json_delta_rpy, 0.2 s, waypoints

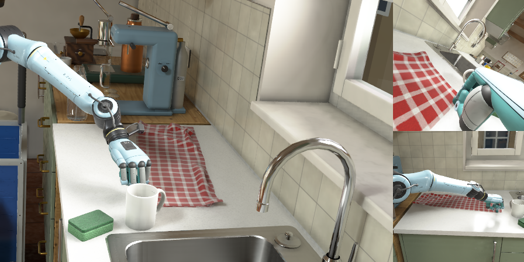R 922 587 15, 29 11 -95, 89 32 31, 0, tips 25 52 96, 21 55 148, 7 52 88, -12 48 79, -26 46 71. Camera 2249 284 711, -89 30 -34, 28 95 11

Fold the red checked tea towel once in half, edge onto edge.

{"arm": {"position": {"x": 6.8, "y": -0.4, "z": -0.4}, "rotation": {"roll": 0.6, "pitch": -1.4, "yaw": -2.5}, "thumb": {"thumb_x": -0.7, "thumb_y": 0.6, "thumb_z": 0.4}, "index": {"index_x": -0.8, "index_y": 2.1, "index_z": 1.0}, "middle": {"middle_x": 0.0, "middle_y": 0.0, "middle_z": -0.1}, "ring": {"ring_x": 0.0, "ring_y": 0.0, "ring_z": -0.1}, "little": {"little_x": 0.0, "little_y": 0.0, "little_z": -0.1}}}
